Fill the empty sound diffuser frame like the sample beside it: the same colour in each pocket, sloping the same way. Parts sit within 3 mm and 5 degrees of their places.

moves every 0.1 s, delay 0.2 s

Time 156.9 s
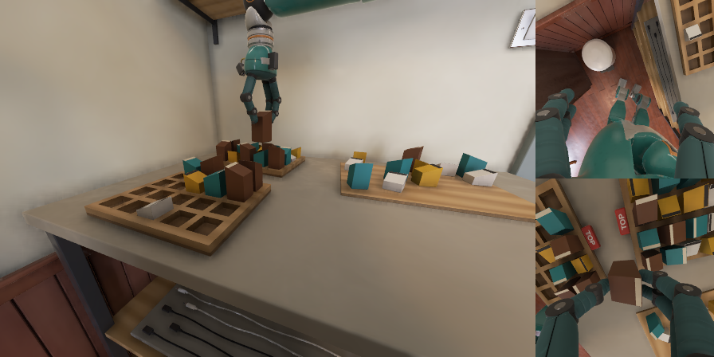C520 R490501371500600500562500578034t500474645i512524647m488525646e551448327 L439477254500600500571500570126t500575645i512426647m488426647e376432217 E474520

R485499505
hold
R500500501501500500500
R501500500
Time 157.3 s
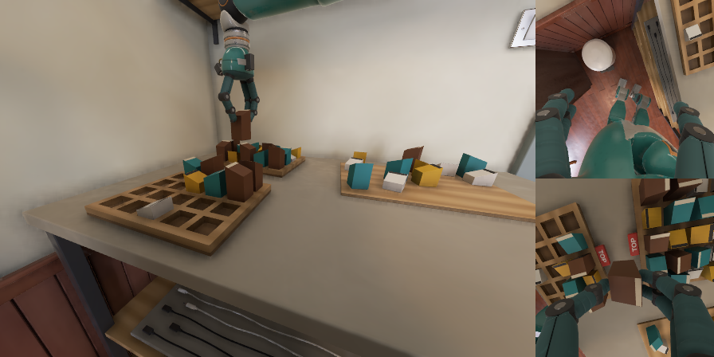C520 R478500375500600499557501582034t500474645i512524647m488525646e534450325 L439477254500600500571500570126t500575645i512426647m488426647e376432217 E474520

hold
hold
B500500505
B499500518
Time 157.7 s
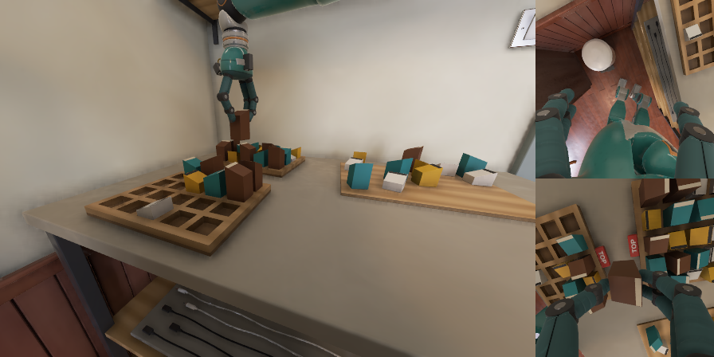C520 R478500375500600500557500582034t500474645i512524647m488525646e534450325 L439477254500600500571500570126t500575645i512426647m488426647e376432217 E474520

B498500536
B498499551
B497499559
B497499557
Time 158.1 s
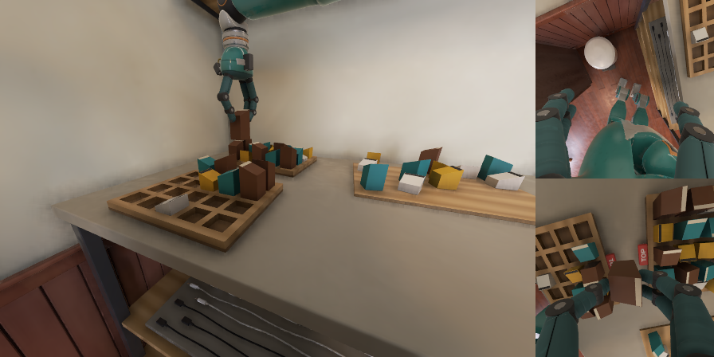C520 R478500375500600500557500582034t500474645i512524647m488525646e536450325 L439477254500600500571500570126t500575645i512426647m488426647e376432219 E474520

B498499547
B499500532
L500500501
hold
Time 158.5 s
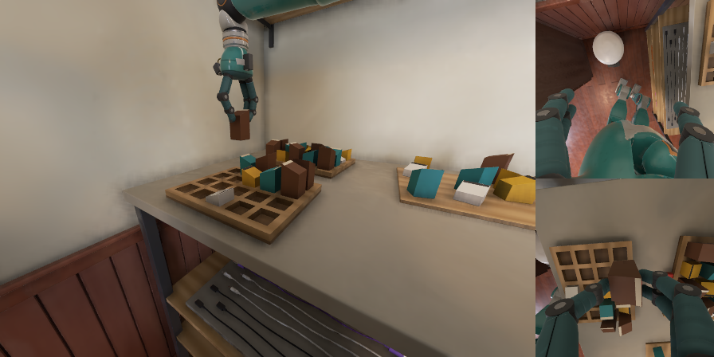C520 R478500375500600500557500582034t500474645i512524647m488525646e535450325 L439477254500600500571500570126t500575645i512426647m488426647e376432219 E474520

hold
hold
hold
hold
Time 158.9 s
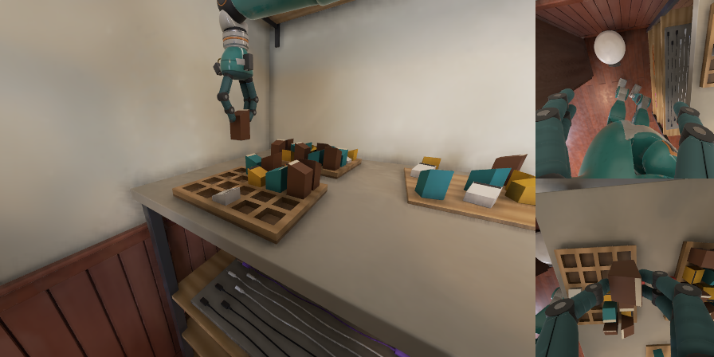C520 R478500375500600500557500582034t500474645i512524647m488525646e534450325 L439477254500600500571500570126t500575645i512426647m488426647e376432216 E474520

R499512500
R499524500
R500529500
R500527500
R500526500
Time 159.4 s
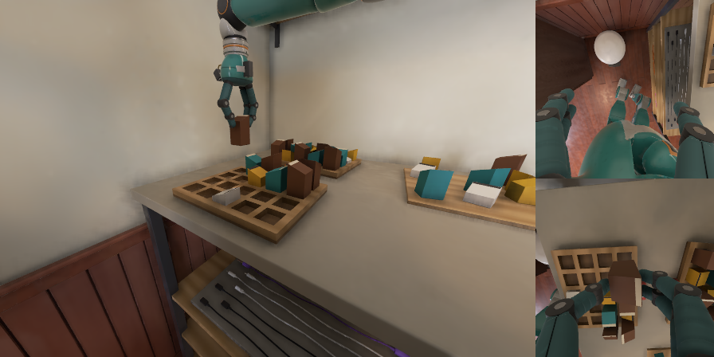C520 R478505375500600500557500582034t500474645i512524647m488525646e534452326 L439477254500600500571500570126t500575645i512426647m488426647e376432217 E474520

R500524500
R500517500
R500511500
R499505500
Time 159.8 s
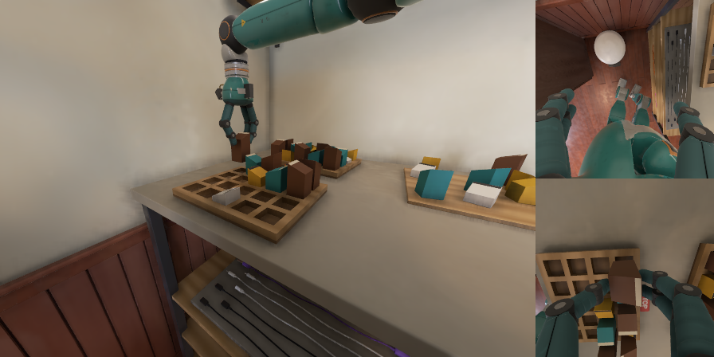C520 R478516375500600500557500582034t500474645i512524647m488525646e535457327 L439477254500600500571500570126t500575645i512426647m488426647e376432217 E474520

hold
R500500500
hold
hold
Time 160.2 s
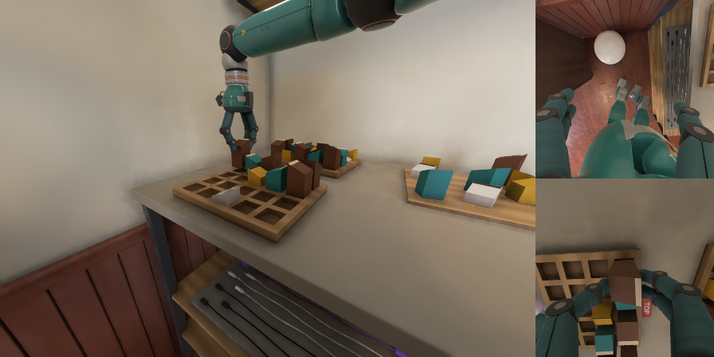C520 R478519375500600500557500582034t500474645i512524647m488525646e535459327 L439477254500600500571500570126t500575645i512426647m488426647e376432217 E474520

R500503500500502500500
R501506500500503500500
R501507500
R500506500
R500506500
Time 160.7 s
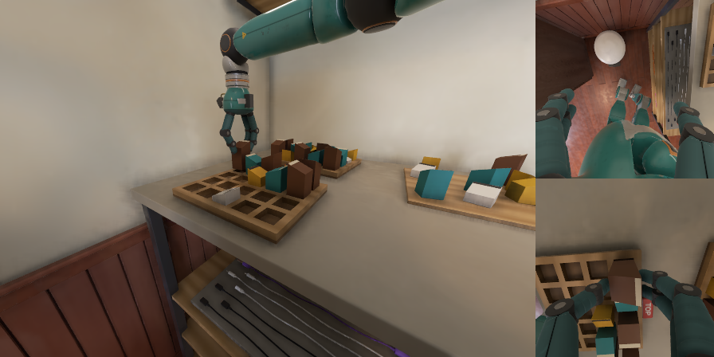C520 R478521375500600500560500580034t500474645i512524647m488525646e536460327 L439477254500600500571500570126t500575645i512426647m488426647e376432217 E474520

R500506500
R500506500
R500507500
R500505500
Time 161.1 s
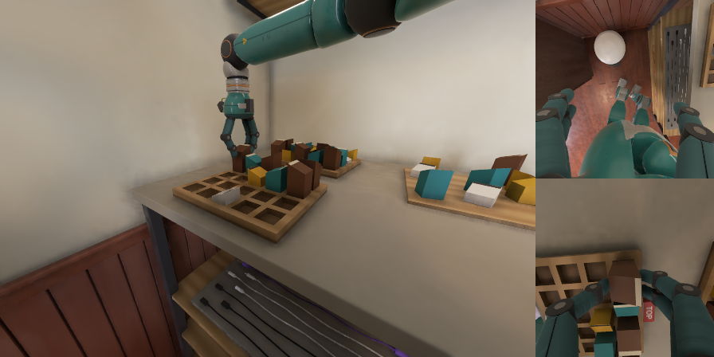C520 R478524375500600500560500580034t500474645i512524647m488525646e536461327 L439477254500600500571500570126t500575645i512426647m488426647e376432217 E474520

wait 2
Rt500507498i500494499m500494499
Rt500502500i500498500m500498500
Rt500499500i500501500m500501500
Rt500498500i500502500m500502500
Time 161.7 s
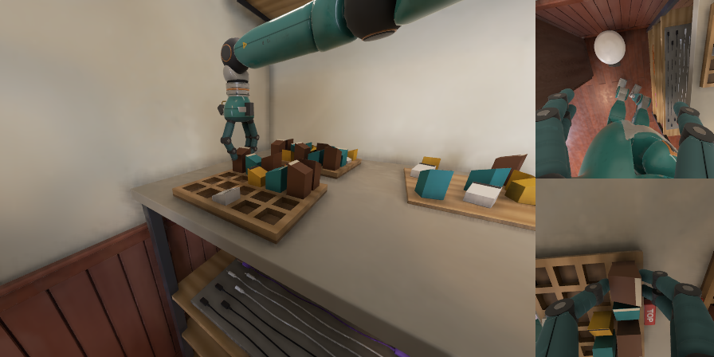C520 R478525375500600500560500580034t500474645i512525647m488525647e536462327 L439477254500600500571500570126t500575645i512426647m488426647e376432217 E474520

Rt500497500i500503500m500504500
Rt500496500i500504500m500504500
Ri500504500
hold
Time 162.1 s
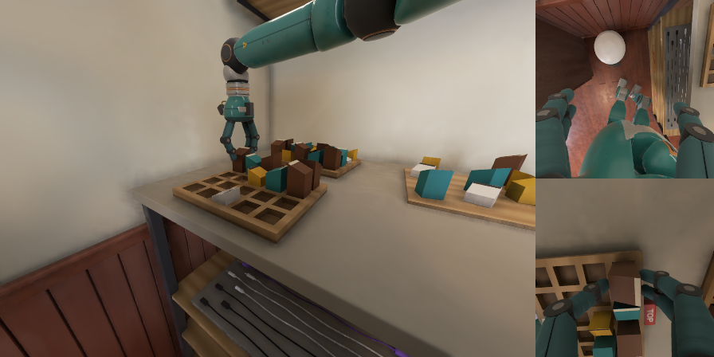C520 R478525375500600500560500580039t500471646i512527647m488528647e536462327 L439477254500600500571500570126t500575645i512426647m488426647e376432217 E474520

Rm500501500
hold
R500499500
R500490500
R501478500500501500500
R510469499500504500500
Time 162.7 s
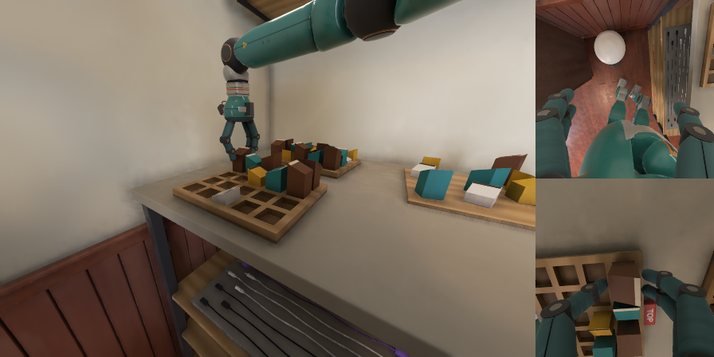C520 R478525375500600500560500580045t500469646i512530647m488530647e536462327 L439477254500600500571500570126t500575645i512426647m488426647e376432217 E474520

R522467499500509500500
R541475499500517500500
R556485497499523500500
R565495496499526500500
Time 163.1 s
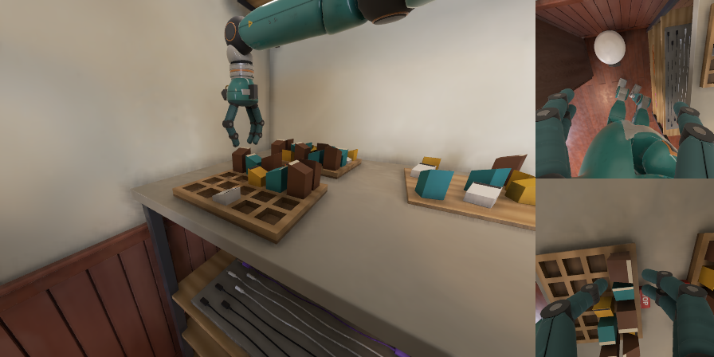C520 R483514375500600500565500576045t500468646i512530647m488530647e541456328 L439477254500600500571500570126t500575645i512426647m488426647e376432217 E474520

R565498496500528500500
R565501497500530500500
R565502497499531500500e553493484
R565502497499531500500e549492481
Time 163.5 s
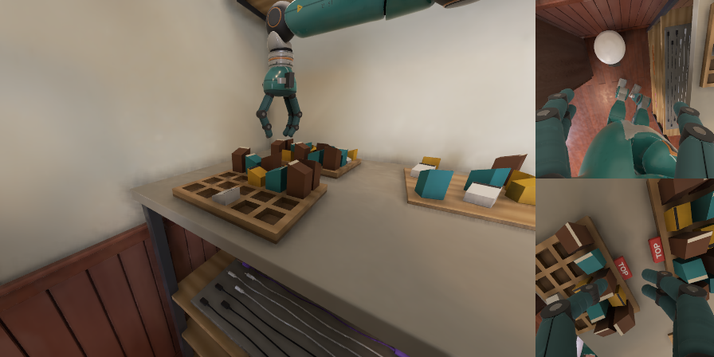C520 R508510374500600501588500548045t500468646i512530647m488530647e567452327 L439477254500600500571500570126t500575645i512426647m488426647e376432217 E474520

R565501496499532500500e544492479
R565502496499532500500
R565502497500532500500
R565502497500532499500
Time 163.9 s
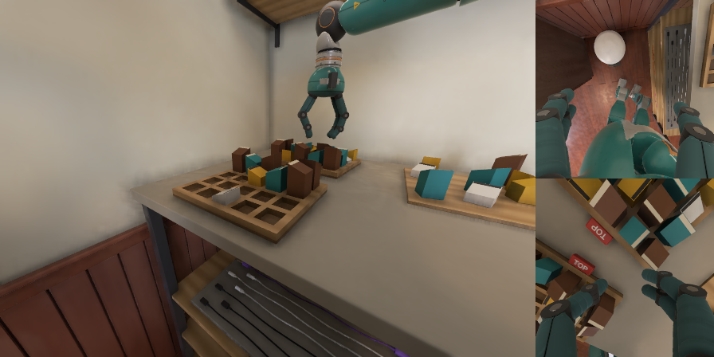C520 R536511372500600500600500503045t500468646i512530647m488530647e589449319 L439477254500600500571500570126t500575645i512426647m488426647e376432217 E474520

R565502496500532499500
R565502496500531500500
R565502497500530500500
R565505497500528500500
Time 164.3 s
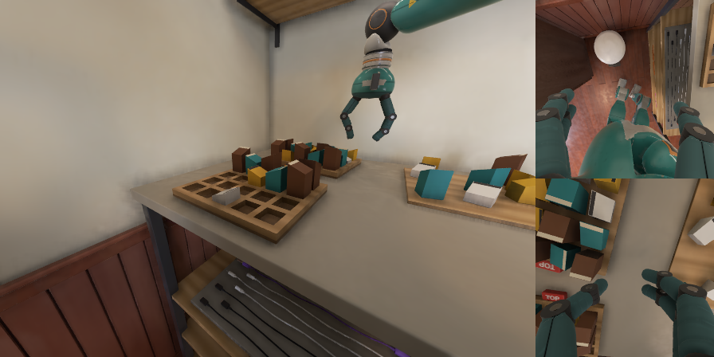C520 R564511371500600500590500456045t500468646i512530647m488530647e604447308 L439477254500600500571500570126t500575645i512426647m488426647e376432217 E474520

R563508497500526500500
R555512497500522500500
R544515498500518499500
R527517499500511499500
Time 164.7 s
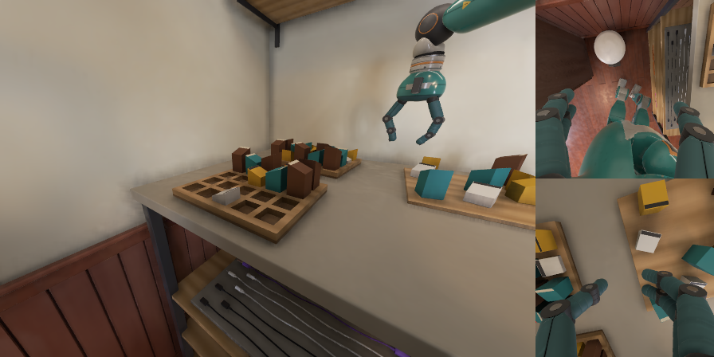C520 R591514370499600500564501423045t500468646i512530647m488530647e613446298 L439477254500600500571500570126t500575645i512426647m488426647e376432217 E474520

R512516499500505500500
R503511500500502500500
hold
hold
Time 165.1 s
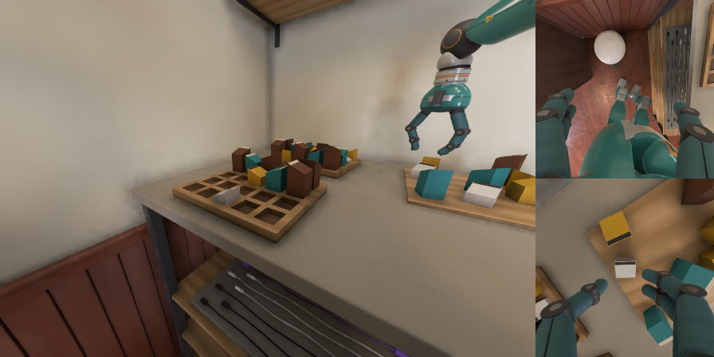C520 R604520369500600500549500413045t500468646i512531647m488530647e615447296 L439477254500600500571500570126t500575645i512426647m488426647e376432217 E474520

hold
R501513501499500500500
R501526501498501500500
R501528501
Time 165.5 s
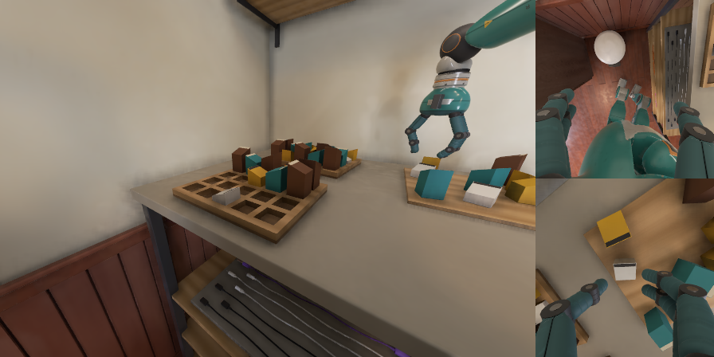C520 R605522369500600500548500412045t500468646i512531647m488530647e615447296 L439477254500600500571500570126t500575645i512426647m488426647e376432217 E474520

R500521501499500500500
R500514500
R500509500
R500505500
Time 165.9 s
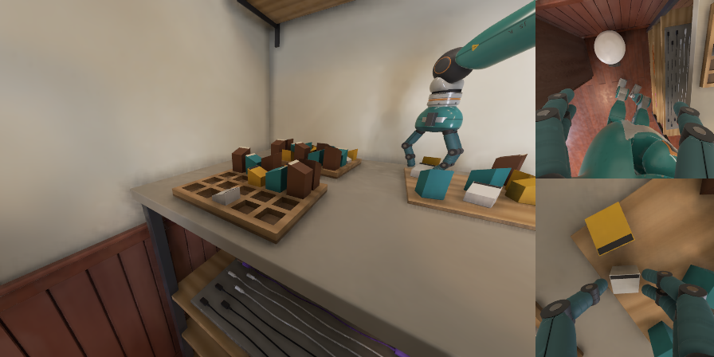C520 R605532369500600498548498412045t500468646i512531647m488530647e613450300 L439477254500600500571500570126t500575645i512426647m488426647e376432217 E474520

hold
R500500500
hold
Rt500504500i500495500m500496500
Rt500505500i500494500m500495500
Rt500505500i500494500m500495500
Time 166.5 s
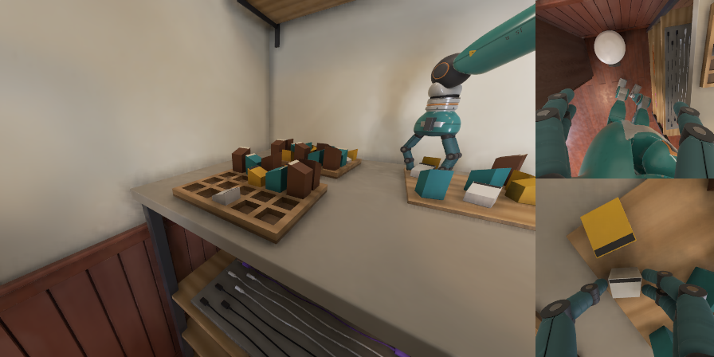C520 R605534369500600498548498412045t500468646i512531647m488530647e613451300 L439477254500600500571500570126t500575645i512426647m488426647e376432217 E474520

Rt500505500i500494500m500495500
Rt500501500i500497500m500495500
Rt500502499i500498499m500498499
Rt500506498i500495498m500496499
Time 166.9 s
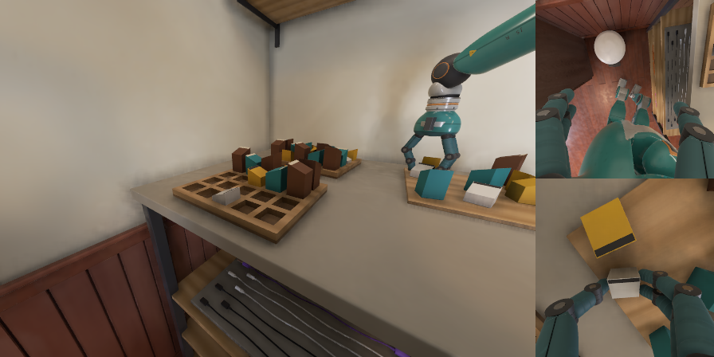C520 R605534369500600498548498412035t500473646i512525647m488526647e613451300 L439477254500600500571500570126t500575645i512426647m488426647e376432217 E474520

Rt500511497i500493498m500494498
R500498500t500511497i500492498m500493498
R500490500t500511497
R499479500
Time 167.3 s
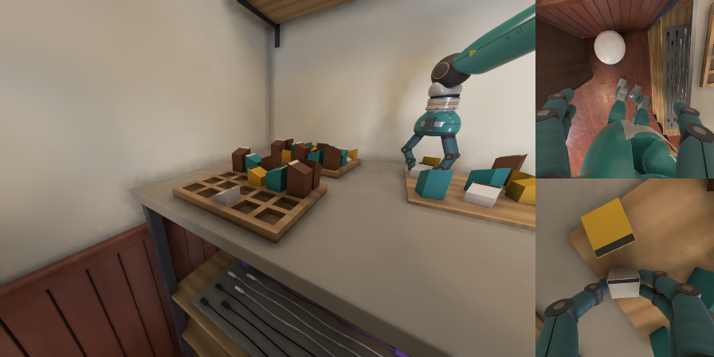C520 R605534369500600498548498412034t500474645i512524647m488525647e613451300 L439477254500600500571500570126t500575645i512426647m488426647e376432217 E474520

R498468499500501500500m500493498
R492461499500502500500
R473465497500505500500
R453473495500509500500
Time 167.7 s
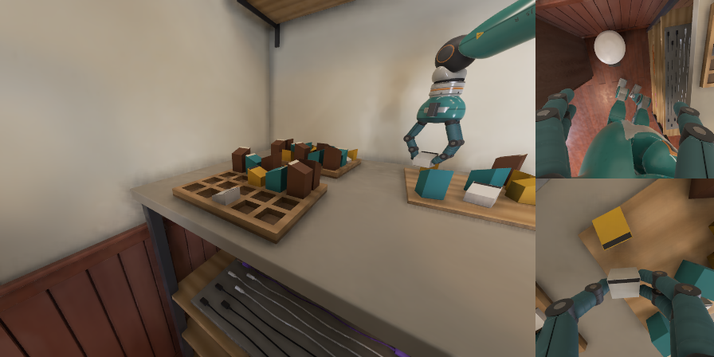C520 R604524369500600498547498412033t500474645i512524647m488525646e614449298 L439477254500600500571500570126t500575645i512426647m488426647e376432217 E474520

R442483494500512500500
R439489494500513500500e489496511
R439493493500513500500
R438494493500513500500
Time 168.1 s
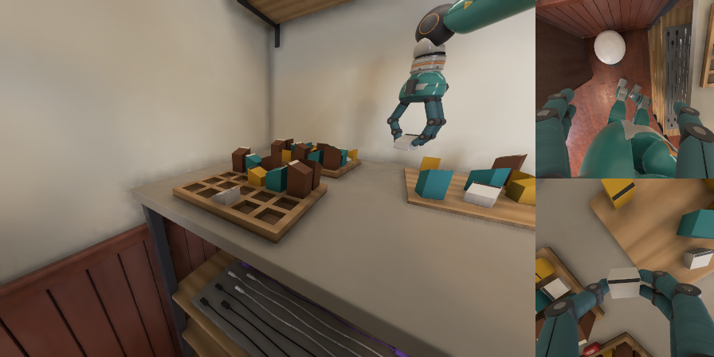C520 R585513367500600499534499406033t500474645i512524647m488525646e613446298 L439477254500600500571500570126t500575645i512426647m488426647e376432217 E474520

R439497493499514500500
R439496494500515500500
R439496493500515500500
R438496493500515501500
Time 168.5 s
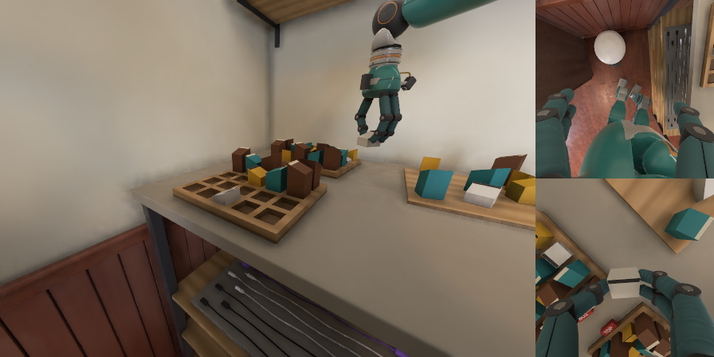C520 R558511364501600499515498401033t500474645i512524647m488525646e606446306 L439477254500600500571500570126t500575645i512426647m488426647e376432217 E474520

R438496493500516501500
R439496493500516501500e463497521
R439496493500515500500
R439495493500515500500
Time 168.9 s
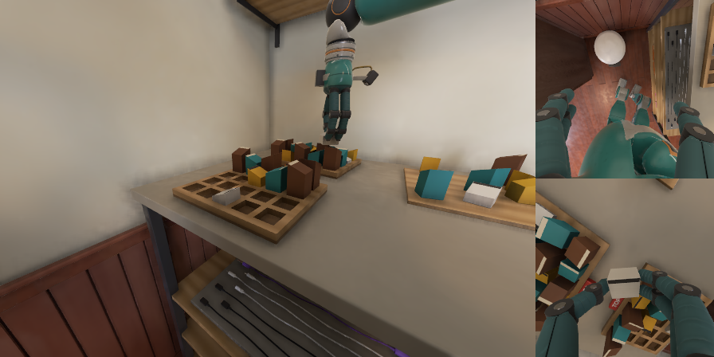C520 R532509361500600499492499400033t500474645i512524647m488525646e594447315 L439477254500600500571500570126t500575645i512426647m488426647e376432217 E474520

R439496493500515500500
R439496494501515501500
R439496494501514501500
R439496493500514500500
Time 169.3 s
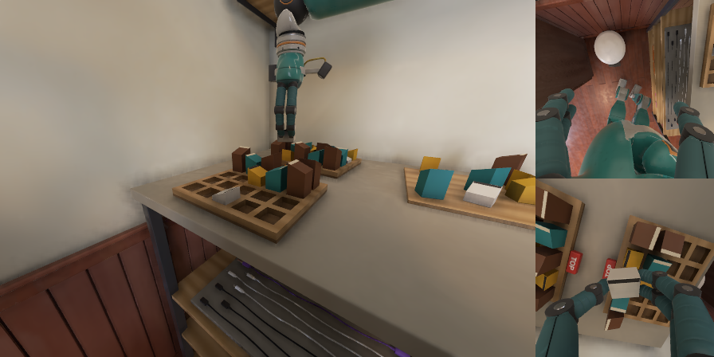C520 R506507358500600499471499404033t500474645i512524647m488525646e575446324 L439477254500600500571500570126t500575645i512426647m488426647e376432217 E474520

R439499493500513500500
R440503493500512500500
R444512494501511501500
R452523494501510501500
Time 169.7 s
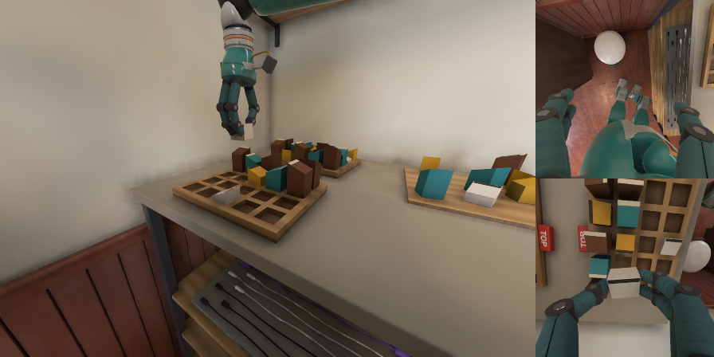C520 R480506355500600499452499412033t500474645i512524647m488525646e552447327 L439477254500600500571500570126t500575645i512426647m488426647e376432217 E474520

R472534497e472515497
R491539499500502500500
R500534500
R501527500
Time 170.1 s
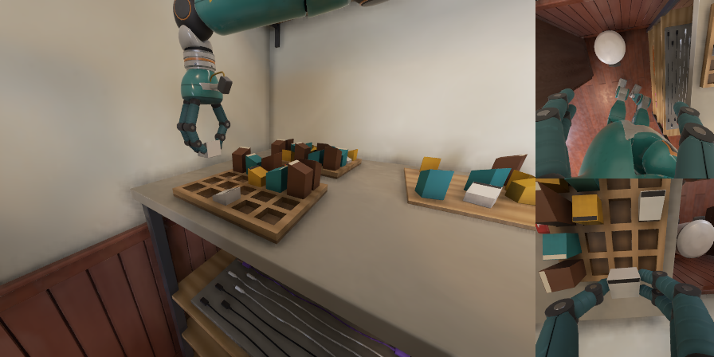C520 R463517353500600500443500418033t500474645i512524647m488525646e533453326 L439477254500600500571500570126t500575645i512426647m488426647e376432217 E474520

R500516501
R500510500
hold
hold
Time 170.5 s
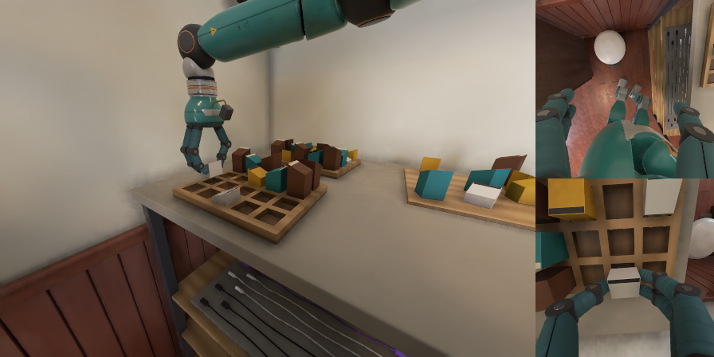C520 R463528353500600500442500418033t500474645i512524647m488525646e532458326 L439477254500600500571500570126t500575645i512426647m488426647e376432217 E474520

hold
R501503501500501500500
R502506501
R502507501500501500500
R501506500
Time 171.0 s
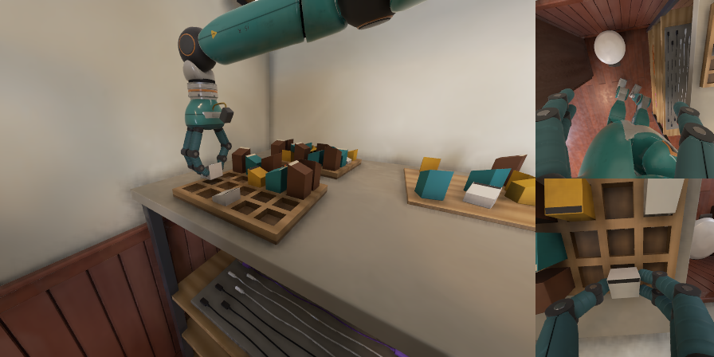C520 R463529353500600500442500419033t500474645i512524647m488525646e533459326 L439477254500600500571500570126t500575645i512426647m488426647e376432217 E474520

R500506500
R500506500
R500506500
R500506500
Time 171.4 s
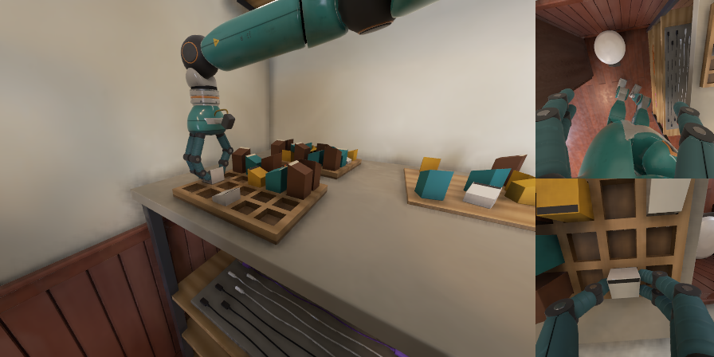C520 R464532353500600500441500419033t500474645i512524647m488525646e533460326 L439477254500600500571500570126t500575645i512426647m488426647e376432217 E474520

R500504500
hold
hold
Rt500505499i500496499m500496499
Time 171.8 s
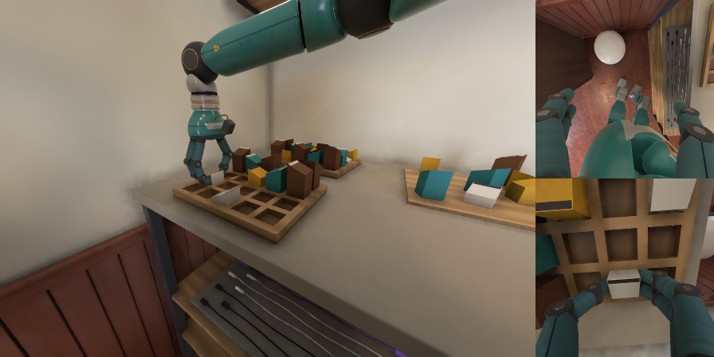C520 R464534353500600500441500419033t500474645i512524647m488525646e532462326 L439477254500600500571500570126t500575645i512426647m488426647e376432217 E474520

Rt500501500i500499500m500499500
Rt500498500i500502500m500502500
Rt500497500i500503500m500503500
Rt500496500i500504500m500504500
Rt500496500i500506500m500504500
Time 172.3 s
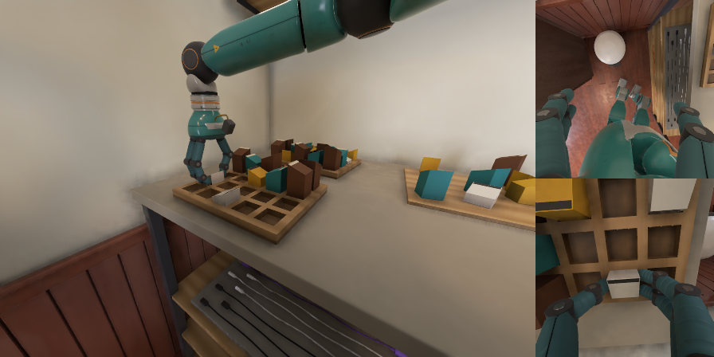C520 R464534353500600500441500419036t500472646i512525647m488526647e533462326 L439477254500600500571500570126t500575645i512426647m488426647e376432217 E474520

Ri500506500
Ri500506500m500502500
hold
Rm500501500
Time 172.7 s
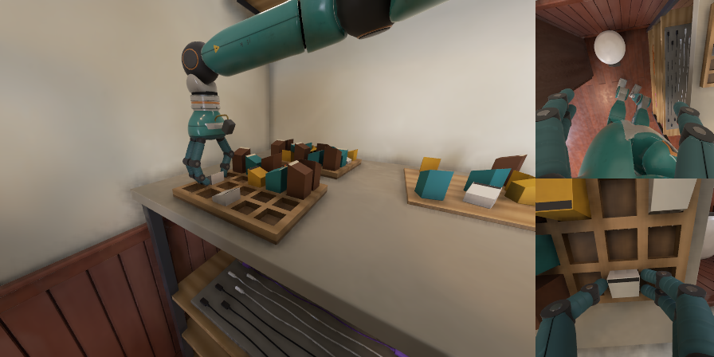C520 R464534353500600500441500419044t500468646i512530647m488530647e533462326 L439477254500600500571500570126t500575645i512426647m488426647e376432217 E474520

R500494500i500499500
R500484500m500501500
R499471500i500498500
R500460500
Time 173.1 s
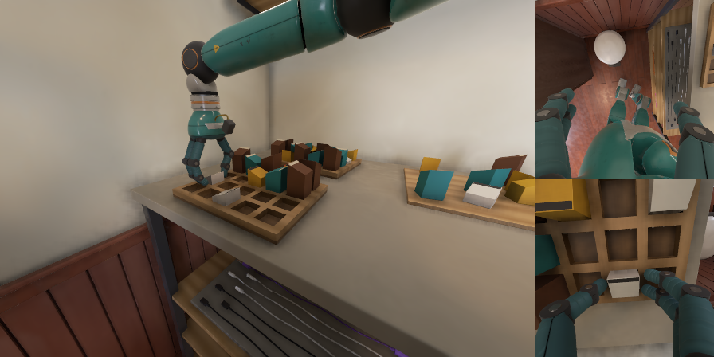C520 R464533353500600500441500419047t500468646i512533647m488530647e533461326 L439477254500600500571500570126t500575645i512426647m488426647e376432217 E474520

R511456499500497500500
R530460498500492500500
R548471497500487500500
R559483496500484500500
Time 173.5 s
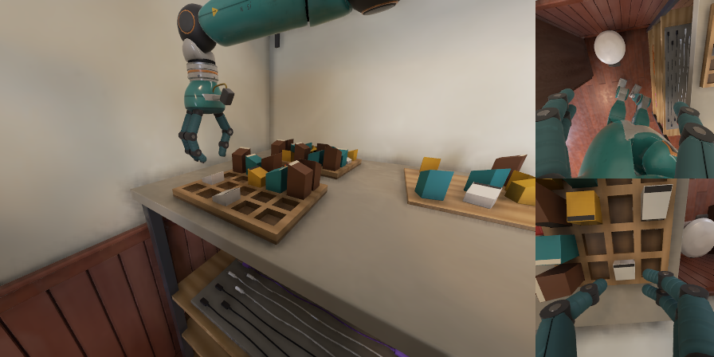C520 R466518353500600500443500418046t500468646i512532647m488531647e536453326 L439477254500600500571500570126t500575645i512426647m488426647e376432217 E474520

R564492495500482500500
R565496495499481499500
R565498495499481499500e559494488
R564499495499480500500e558494482
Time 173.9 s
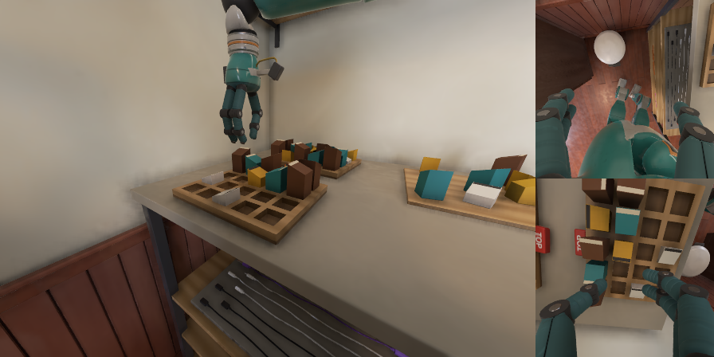C520 R489509351499600501462500407046t500468646i512531647m488531647e560447327 L439477254500600500571500570126t500575645i512426647m488426647e376432216 E474520

R565500495500480500500
R565499496500479499500
R565500496500479499500
R564499496500478499500
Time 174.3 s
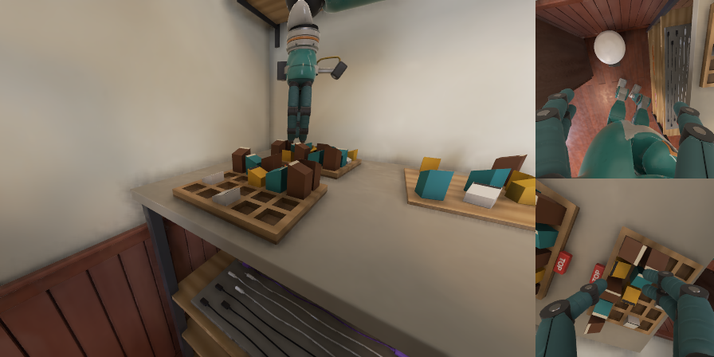C520 R517509349499600500490500400046t500468646i512531647m488531647e586446319 L439477254500600500571500570126t500575645i512426647m488426647e376432216 E474520

R565499495500478499500
R565499495499478499500
R565499496499478500500
R565499496500477500500
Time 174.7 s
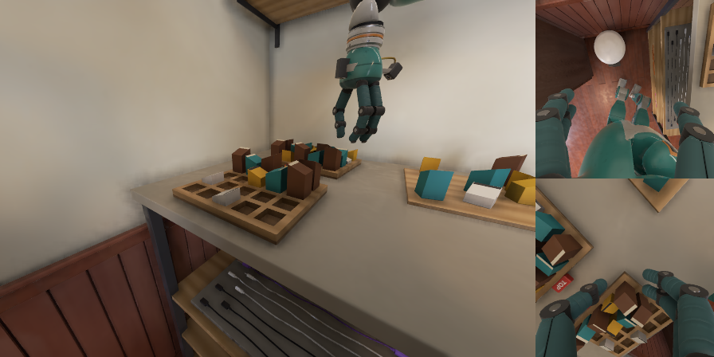C520 R545508347500600501522501402046t500468646i512531647m488531647e606445305 L439477254500600500571500570126t500575645i512426647m488426647e376432216 E474520

R565499496500478499500
R565499495500478499500e521499463
R564499495500478500500
R564499496500478500500
